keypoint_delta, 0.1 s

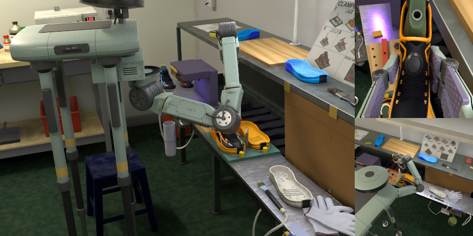R 211 504 1870, 12 67 73, 99 -14 -3, 43. Base. Camera 859, -2 38 92, 100 5 0

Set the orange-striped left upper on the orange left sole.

R530535457490500495472499510 B500500500
